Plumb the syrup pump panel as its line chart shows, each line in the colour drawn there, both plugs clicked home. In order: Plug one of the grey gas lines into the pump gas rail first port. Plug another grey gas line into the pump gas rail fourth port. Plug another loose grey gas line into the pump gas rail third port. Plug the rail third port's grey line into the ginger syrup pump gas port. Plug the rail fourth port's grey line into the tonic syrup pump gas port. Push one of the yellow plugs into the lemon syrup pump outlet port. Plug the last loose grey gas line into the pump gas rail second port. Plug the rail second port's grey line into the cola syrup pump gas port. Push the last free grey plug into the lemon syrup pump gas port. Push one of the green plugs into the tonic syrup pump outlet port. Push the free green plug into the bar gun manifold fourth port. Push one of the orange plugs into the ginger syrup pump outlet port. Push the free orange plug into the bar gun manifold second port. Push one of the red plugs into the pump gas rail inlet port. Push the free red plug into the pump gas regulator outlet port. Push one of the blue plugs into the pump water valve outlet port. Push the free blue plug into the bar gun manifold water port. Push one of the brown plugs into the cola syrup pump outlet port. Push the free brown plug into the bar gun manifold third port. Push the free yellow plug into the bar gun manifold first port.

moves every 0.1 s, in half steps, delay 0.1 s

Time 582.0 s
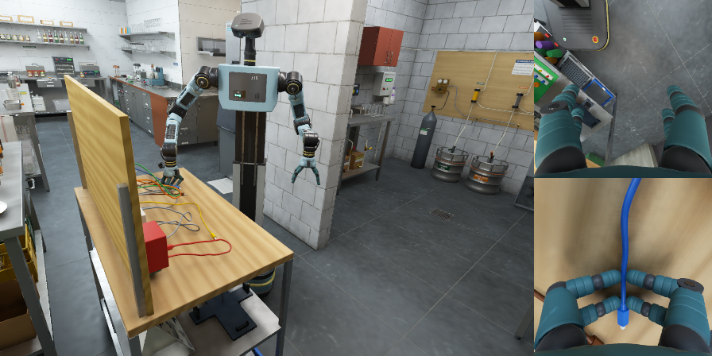C523 R378673610498600501548500587003t519491610i519510610m481510610r481490610e372578674 L558645597500600500600500494112t519566631i519434631m481434631r481566631e555591674

R500504500t500510491i500485487m500486488r500514488
Rt500515485i500479478m500479480r500521480
Rt500516484i500477476m500478478r500521478
Rt500516485i500478477r500521479
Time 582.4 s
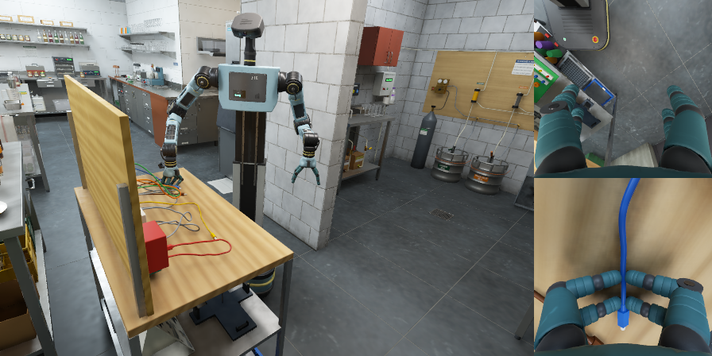C523 R378673609498600501548500587002t519492609i519509609m481509608r481491608e372579674 L558645597500600500600500494112t519566631i519434631m481434631r481566631e555591674

Ri500478478m500479479
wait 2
R500480500
R498454500
R495410497e469458519
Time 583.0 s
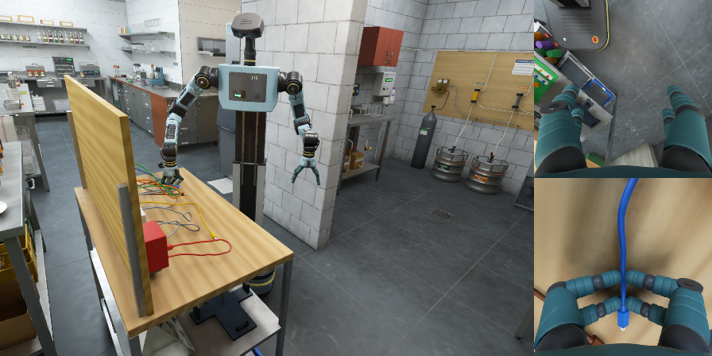C523 R378672609498600501549500587002t519492609i519509609m481509608r481491608e372578674 L558645597500600500600500494112t519566631i519434631m481434631r481566631e555591674

R492376492499500498500e458442521
R490350489499502498500e454432522
R489342487499506498500e458434519
R484346480500524498500e471452511
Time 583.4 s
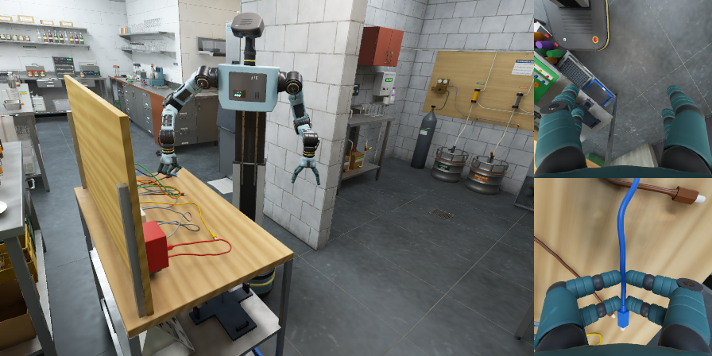C523 R377652608499600499549501587002t519492609i519509609m481509608r481491608e366570678 L558645597500600500600500494112t519566631i519434631m481434631r481566631e555591674

R476356474500546498500e485476503
R469380466502568499500
R466406461502582499500
R463424458502590499500
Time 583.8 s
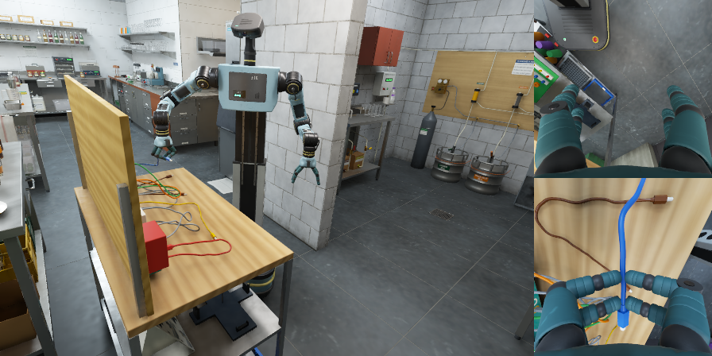C523 R373629604500600499570501571001t519492609i519509609m481509608r481491608e362564679 L558645598500600500600500494112t519566631i519434631m481434631r481566631e555591674

R461434458500594500500
R461442458500596500500
R462450460500596500500
R464464461500594500500
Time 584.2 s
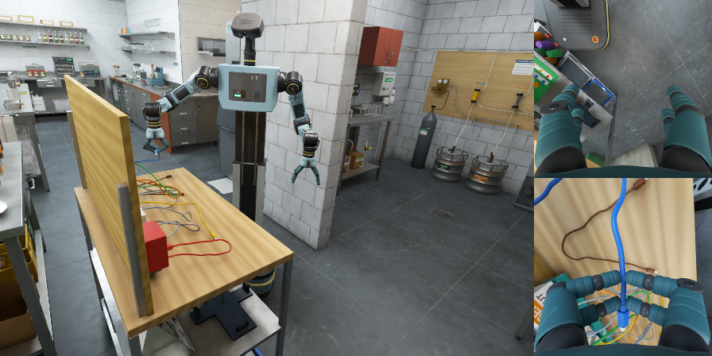C523 R367619597500600500595500531001t519492609i519509609m481509608r481491608e362567674 L558645597500600500600500494112t519566631i519434631m481434631r481566631e555591674

R464478461500594502500e492502455
R465490459500594502500e492500455
R461496458500594502500
R459500457500594500500
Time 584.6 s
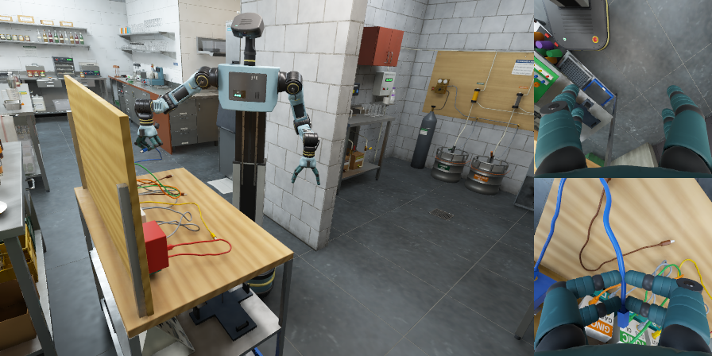C523 R360615589500600500596500471001t519492609i519509609m481509608r481491608e362569666 L558645597500600500600500494112t519566631i519434631m481434631r481566631e555591674

R455504454500592500500
R448508450500576500500
R441514447498558501500
R444518451498534501500
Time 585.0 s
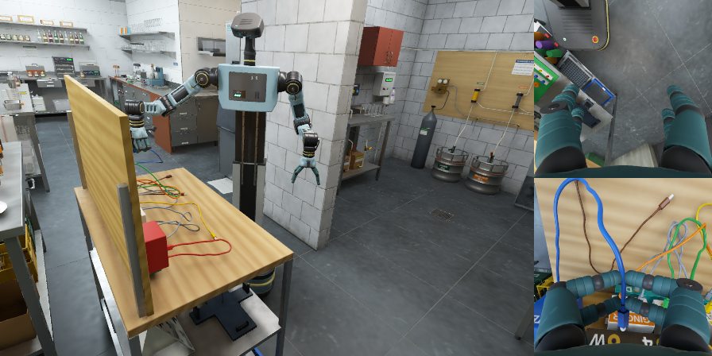C523 R353616582501600501573500432001t519492609i519509609m481509608r481491608e362571657 L558645597500600500600500494112t519566631i519434631m481434631r481566631e555591674

R450518459
R465512473
R478508482
hold
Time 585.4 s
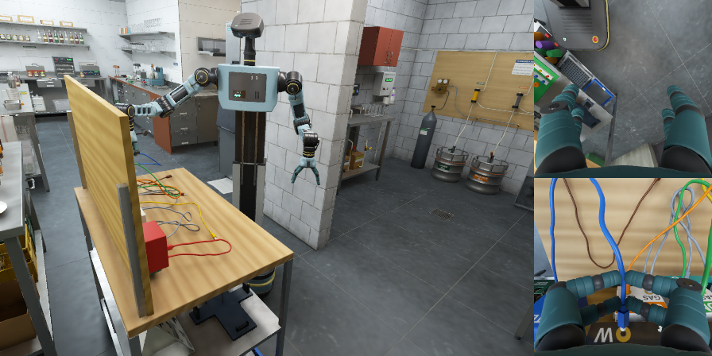C523 R344619574501600500562500421001t519492609i519509609m481509608r481492608e363570649 L558645597500600500600500494112t519566631i519434631m481434631r481566631e555591674

R497500497
hold
hold
hold
R501498502
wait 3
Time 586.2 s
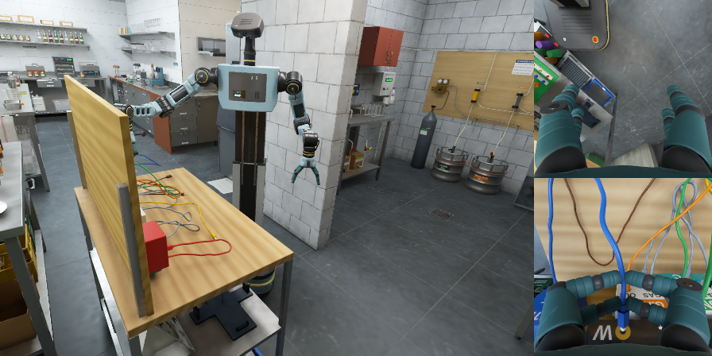C523 R343619573500600500562500422001t519492609i519509609m481509608r481492608e363570647 L558645597500600500600500494112t519566631i519434631m481434631r481566631e555591674

R500498502
R496500499502498499500
R492500498
R491502496502496499500
R491502496
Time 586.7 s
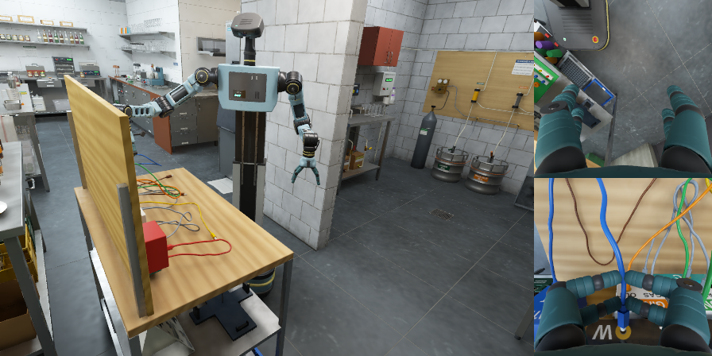C523 R342619573501600501563500422001t519492609i519509609m481509608r481492608e363570646 L558645597500600500600500494112t519566631i519434631m481434631r481566631e555591674

R491500494
R491500494
R491502494
R491504494
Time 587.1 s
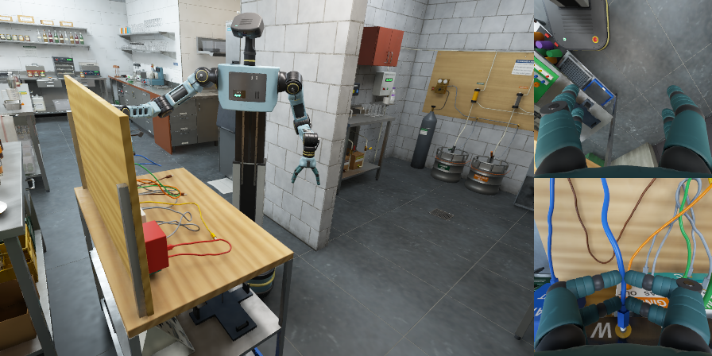C523 R340620572501600501564500423001t519492609i519509609m481509608r481492608e363569644 L558645597500600500600500494112t519566631i519434631m481434631r481566631e555591674

R491502494
R489498493
R489496493
R488496491
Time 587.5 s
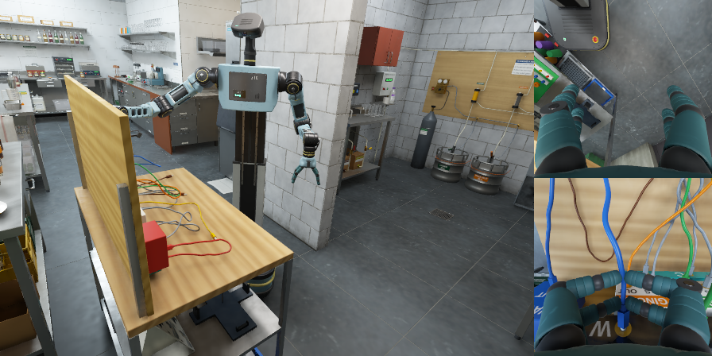C523 R339620571501600501564500423001t519492609i519509609m481509608r481492608e363569642 L558645598500600500600500494112t519566631i519434631m481434631r481566631e555591674

R484498490
R484500490
R482498489
R480498487
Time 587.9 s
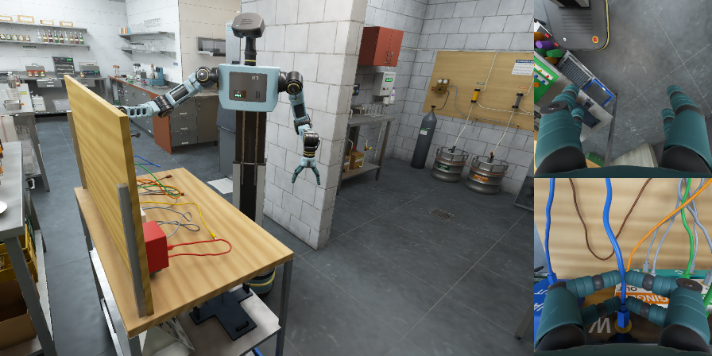C523 R337620570501600501564500423001t519492609i519509609m481509608r481491608e363568640 L558646598500600500600500494112t519566631i519434631m481434631r481566631e555591674

R479500485
R476500482
R474500481
R474500481
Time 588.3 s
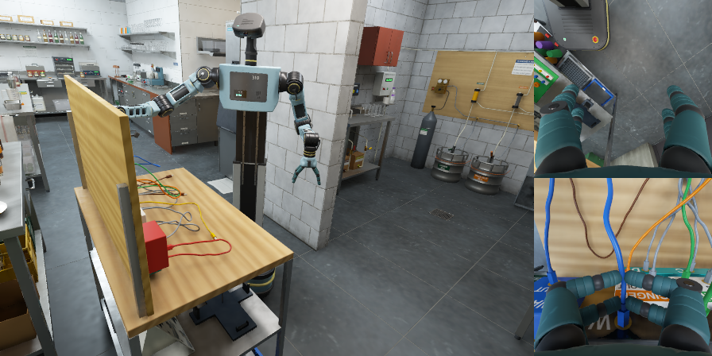C523 R336620569501600501564501423001t519492609i519509609m481509608r481491608e363568638 L559646598500600500600500494112t519566631i519434631m481434631r481566631e556591674

R470498478
R491506494
hold
hold
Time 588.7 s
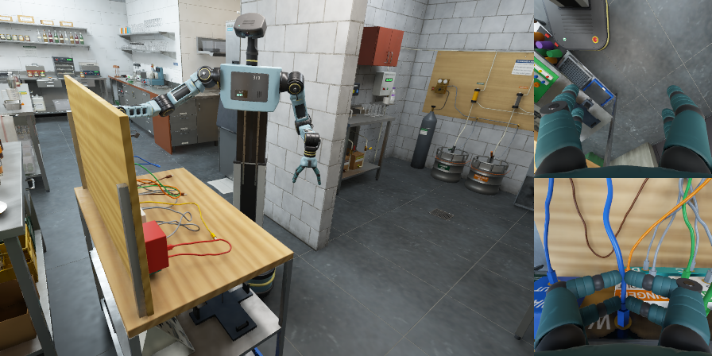C523 R336620569500600500564500423001t519492609i519509609m481509609r481491608e364568637 L559646598500600500600500494112t519566631i519434631m481434631r481566631e555591674

R491504494
hold
hold
R497502497
